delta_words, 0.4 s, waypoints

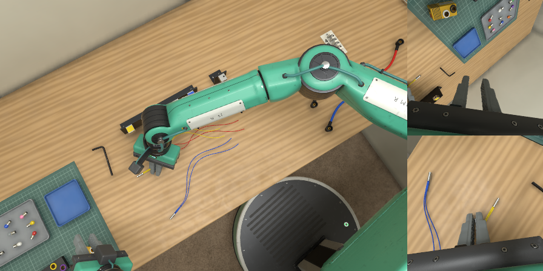R -126 898 98, -13 90 -41, -95 1 33, 5. L -254 738 -75, -58 64 50, -74 -67 0, 22. Camera 931, 1 98 22, 100 -1 0

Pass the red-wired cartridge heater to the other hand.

R up 31 near 1 tipnear 9 cw 11 tipright 4 close 4 L right 0
